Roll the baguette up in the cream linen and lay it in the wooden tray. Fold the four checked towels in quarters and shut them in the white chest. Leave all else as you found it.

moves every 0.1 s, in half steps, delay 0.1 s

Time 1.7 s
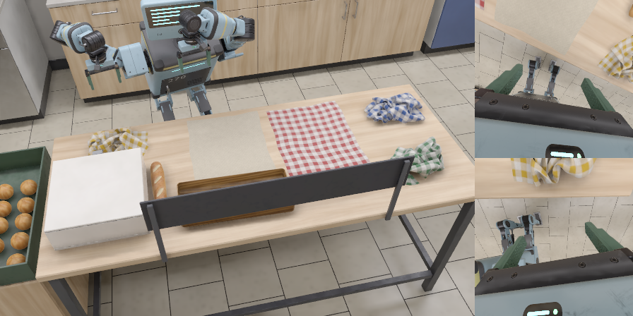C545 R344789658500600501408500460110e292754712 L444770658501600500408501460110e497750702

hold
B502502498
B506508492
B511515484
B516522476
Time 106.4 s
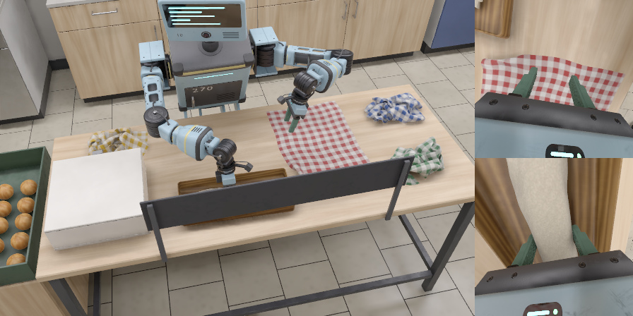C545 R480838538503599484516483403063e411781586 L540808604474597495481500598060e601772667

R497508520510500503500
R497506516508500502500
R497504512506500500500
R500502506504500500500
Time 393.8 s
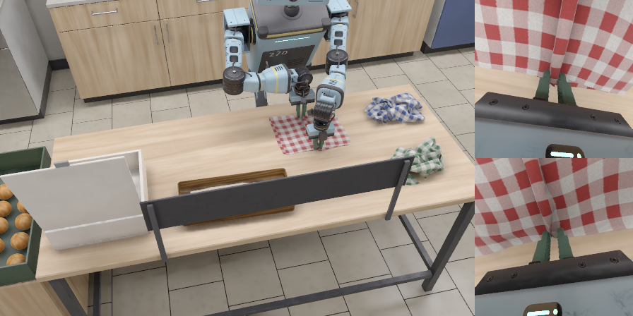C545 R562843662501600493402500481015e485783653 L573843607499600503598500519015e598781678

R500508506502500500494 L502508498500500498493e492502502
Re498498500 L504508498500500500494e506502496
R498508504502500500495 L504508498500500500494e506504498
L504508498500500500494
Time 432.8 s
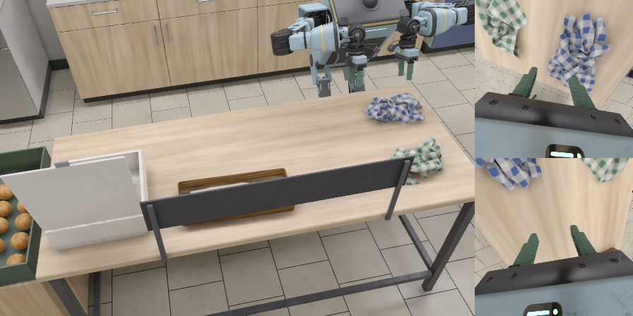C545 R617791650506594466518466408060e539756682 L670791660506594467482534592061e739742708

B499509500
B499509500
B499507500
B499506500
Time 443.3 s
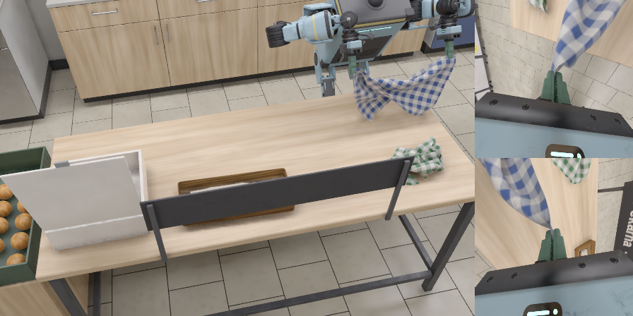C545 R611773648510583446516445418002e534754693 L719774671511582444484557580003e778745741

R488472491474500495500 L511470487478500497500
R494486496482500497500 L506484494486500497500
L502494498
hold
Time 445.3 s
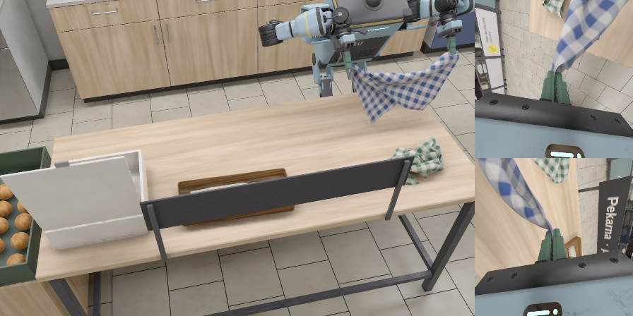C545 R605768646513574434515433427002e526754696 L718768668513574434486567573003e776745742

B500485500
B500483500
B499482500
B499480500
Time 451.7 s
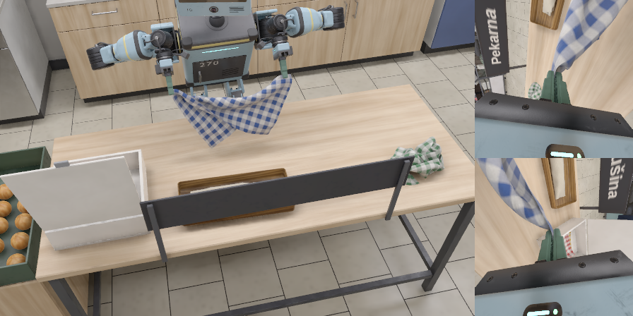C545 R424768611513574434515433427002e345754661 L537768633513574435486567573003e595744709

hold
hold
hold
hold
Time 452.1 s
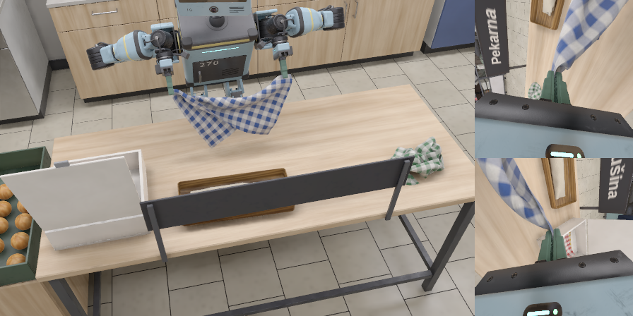C545 R424768611513574434515433427002e345754661 L537768633513574435486567573003e595745709

hold
hold
R501500488502500500500 L503500488502500500500
R503498474 L507498474
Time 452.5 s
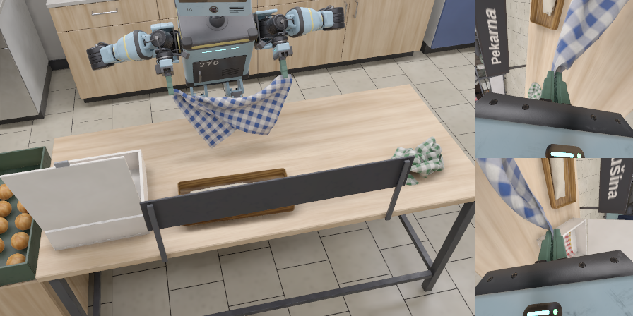C545 R424768611513574434515433427002e345754661 L537768633513574435486567573003e595745709

R506498456502500500500 L512498457502500502500
R507498440502500500500 L517498441502500502500
R508498428504500500500 L520498429504500500500
R508496422 L520496425e480498469
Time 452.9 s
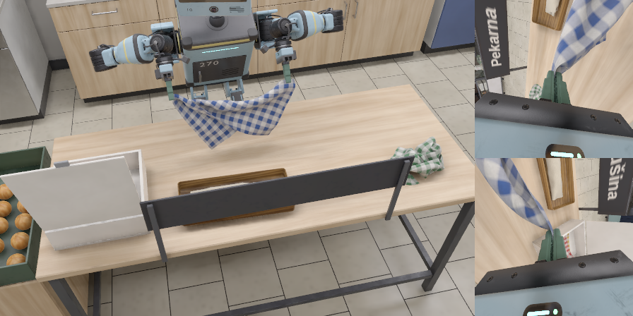C545 R426768600513576437515435425002e349755658 L540768623512576437485564575003e593745705

R508494426502502500500 L520496427502500500500e478496469
R505494436 L520494435502500500500e480498471
R505496450502500500500 L517496451502500500500
R502500464 L512500469502500502500
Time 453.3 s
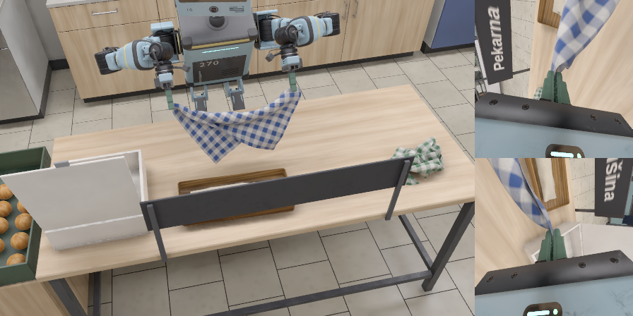C545 R427767585512578439515437423002e356754653 L544767608512578439485562577003e589745698

R497508482502500502500 L507508486502500502500
R496518496504500502500 L506518496504500500500
R496528500504500500500 L506526500504500500500
R498532502504500500500 L502530502504500500500
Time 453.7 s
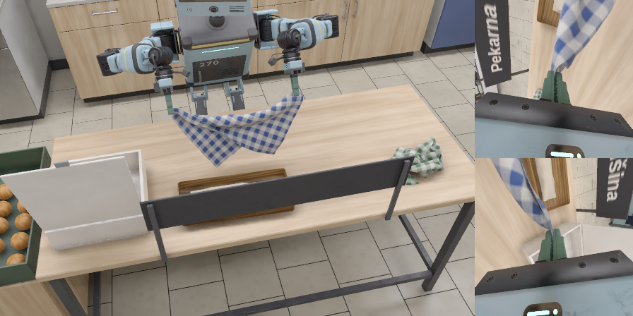C545 R427770582512580441516440422002e358755651 L546770605512580441485560578003e587746695

R498526506504500500500e494502504 L500526506504500500500
R497520512504500500500 L499520512504500500500
R495514520504500500500 L497516520504500500500
R495514526504500500500 L495514526504500502500
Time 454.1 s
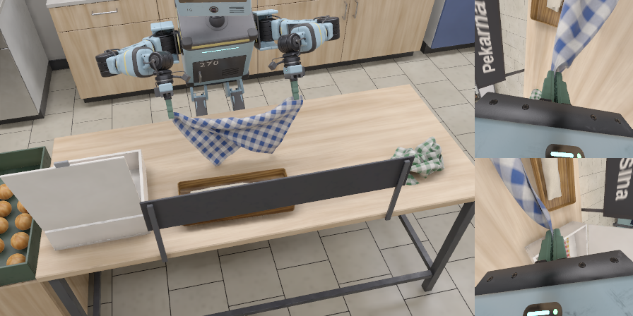C545 R426775583511581443516442420002e357756652 L546775606511581443484558580003e588749695

R494514532504500500500 L492514532504500502500
R494514536504500502500 L492514536504500500500e511498517
R492516536504500502500 L492516536504500500500e511498517
R492520536504500500500 L492518536504500500500e511500517
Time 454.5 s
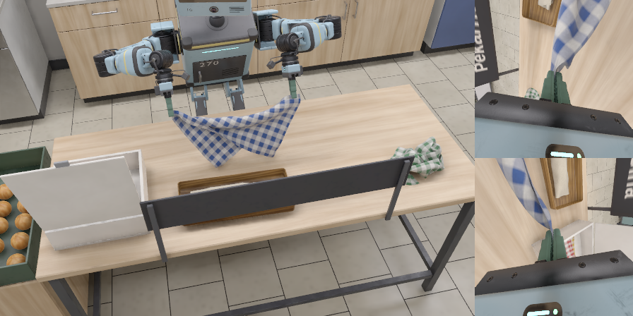C545 R425778590511583445516444419002e353757653 L544778613511583445484556582003e591749698

R494526538508500500500 L492524538506500502500
R494528538510500503500 L492528538510500503500
R494534540510500503500 L494534540512500503500
R492540542510500503500 L492540542512500501500
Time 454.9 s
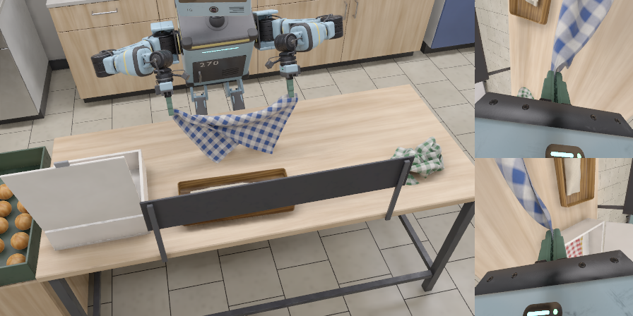C545 R424783597510585449517448416002e350759656 L543783620510585449483552584003e593750702

R492544542512500503500 L490544542510500503500
R492546544512500503500 L492546544510500503500
R492546544512500501500 L492546544512500503500
R492548546512500501500e481512515 L492548546512500503500
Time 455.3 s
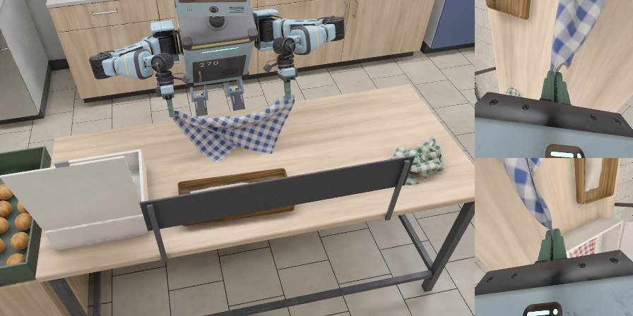C545 R422794608508590457517456412002e347763658 L541793631508590456483544588003e596754704

R491550548512500503500e485508513 L489550547512500503500
R489552549514500503500 L489552549514500503500
R489554551514500503500 L489556551516500503500
R489558551514500503500 L489556551514500503500e506512508
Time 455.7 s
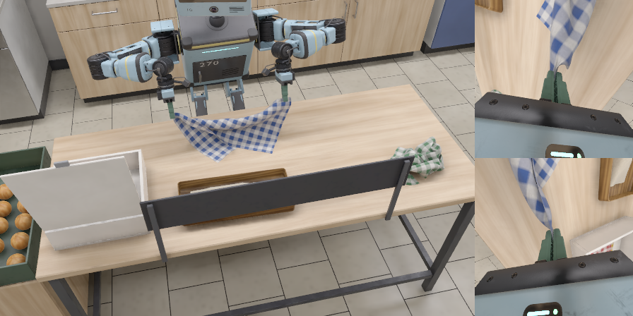C545 R419805618507593465518464408002e343765661 L539805641507593465482536592003e598758706

R491558552514500503500 L489558551514500503500
R491558550516500503500 L489556549514500503500
R492554546516500503500 L492554546514500503500
R492548540514500503500 L492548540514500503500
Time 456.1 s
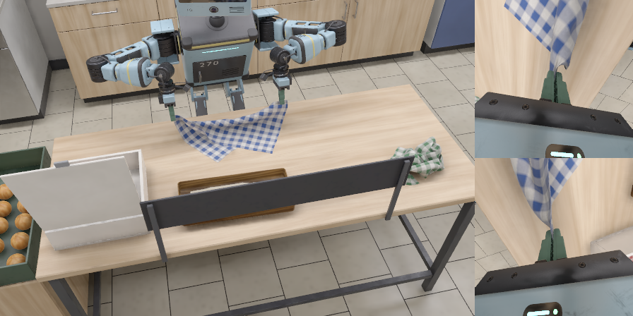C545 R418816628505596473518473406002e340770664 L537816651505596474481527594003e600761708

R492546536510500503500 L492546536512500503500
R494542530506500502500 L494544530
R497536524506500500500 L497536522504500500500
R497526516506500500500 L497524516506500500500
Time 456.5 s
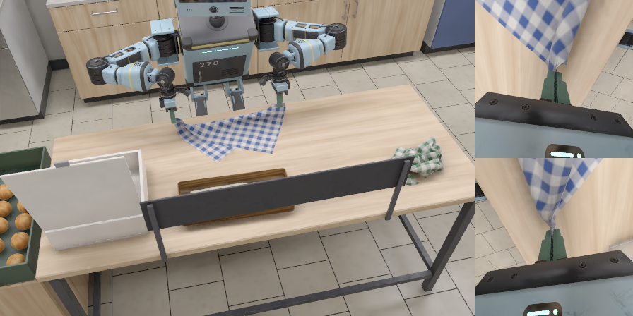C545 R416826636504598481519480404002e338774665 L535826659504598481481520596003e601766708

R498514508 L497514510
hold
hold
hold
hold
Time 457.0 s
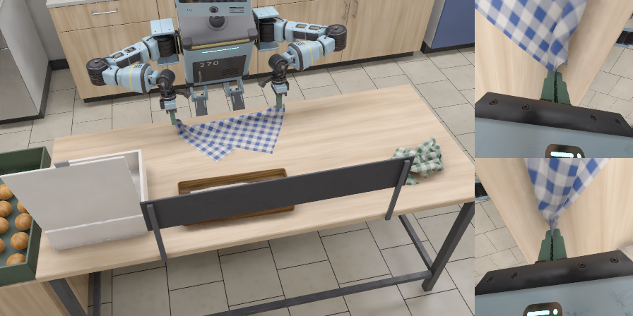C545 R416829638503599483519483403002e338775666 L535829661504599483481517597003e601768708

L498502500500500500520
L498504500500500500540
L496504500500502500539
L496502498
L490494491502508500500
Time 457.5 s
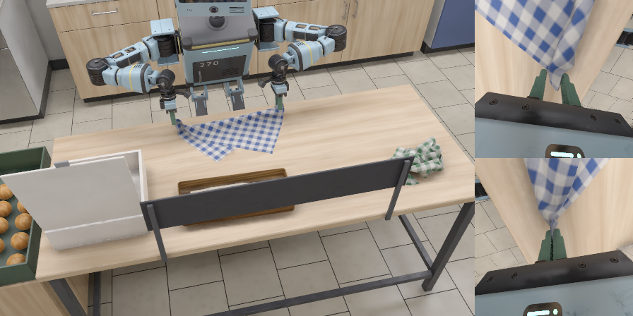C545 R416829638503598483519483403002e338775666 L535830661504599483481517597027e601768708

L485484485504514500500
L477474473506516498500e478478467
L470466462506516498500e472472456
L462462456506518498500e463474448
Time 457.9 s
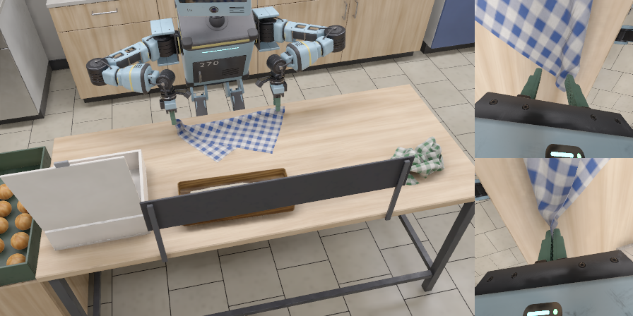C545 R416829638503598483519483403002e338775666 L531827658503599486490515598044e598765703

L459464452506518498500e461474448
L459472450506516500500
L457480450506516500500
L455490451504520500500
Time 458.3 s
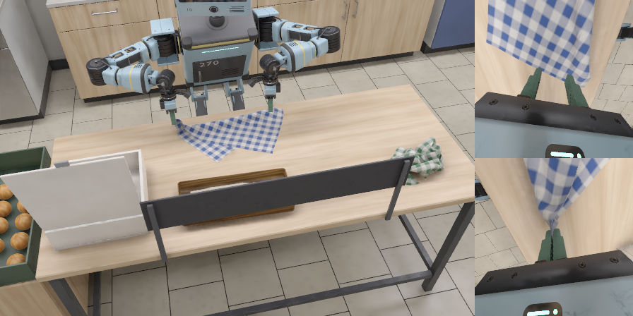C545 R416830638503599483519483403002e338775666 L522820648502600490503510599044e589760692

L453498451502522500500
L449502449502520500500
L443502445502520498500
L437504443504522498500e429500448
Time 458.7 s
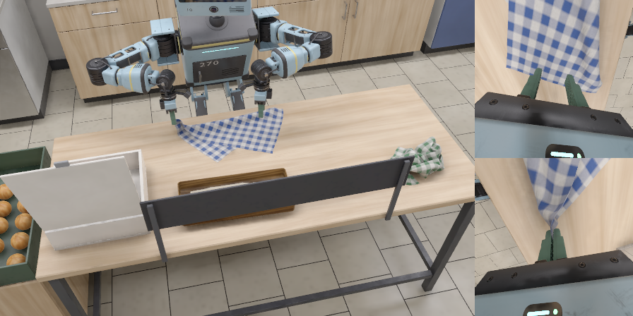C545 R416829638503598483519483403002e338775666 L513818638501600493516507598044e578760681

L435504442504522500500e426502452
L433504440502522500500e428508458
L433506440502522500500e420510460
L433508442502520500500e416512463
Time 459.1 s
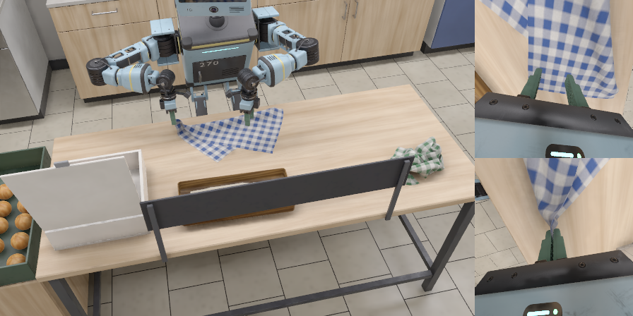C545 R416829638503598483519483403002e338775666 L499819626501600496532504595044e562761670

L435508444502520500500e416512469
L437508446502522500500e413510475
L443510449502522500500
L446512453502522500500
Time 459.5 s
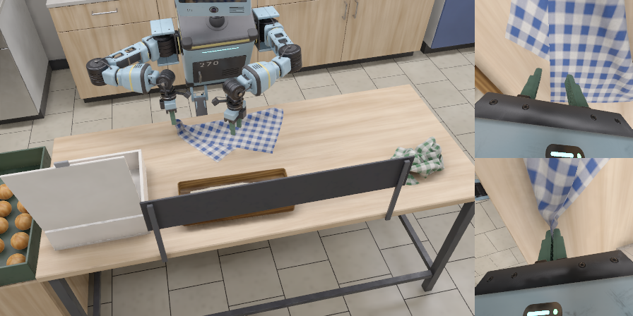C545 R416829638503598483519483403002e338775666 L483821613500600499549501587044e543764663

L452518457500520500500
L456532460500518500500
L460550464500518500500
L468558470498516500500
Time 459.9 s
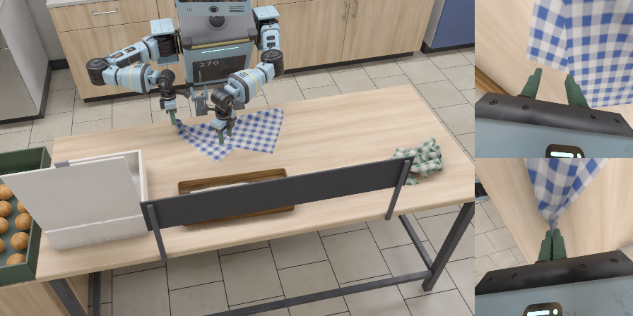C545 R416829638503598483519483403002e338775666 L472825603500600501561499579044e524769661

L481542481498510500500
L494516492498504500500
L500502498
L502500500
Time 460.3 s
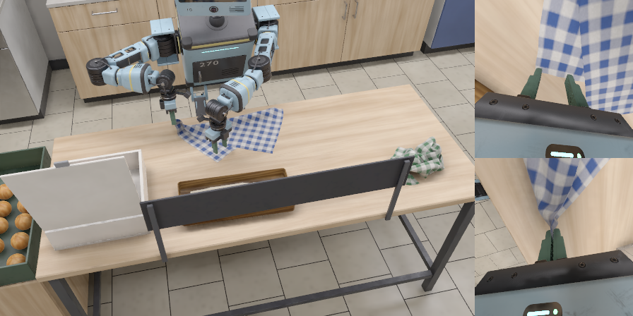C545 R416829638503598483519483403002e338775666 L467834599500600500568500573044e513775661

hold
L500502500500498502500
L496506500504486506500
L494512500506474508500
